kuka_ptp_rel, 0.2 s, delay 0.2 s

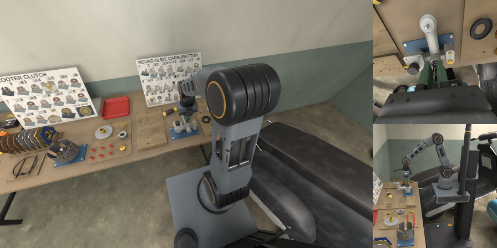R joints -2 11 119 0 49 3, 435 12 116, 0 0 -100, -2 -100 0, 12. Torso joints 459. Base. Head -17 54. Camera 10 145 650, 57 -17 -80, -29 -96 0

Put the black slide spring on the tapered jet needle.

PTP_REL {A1 0.00, A2 0.46, A3 0.22, A4 0.00, A5 -0.68, A6 0.00}
GRIP(0.0)
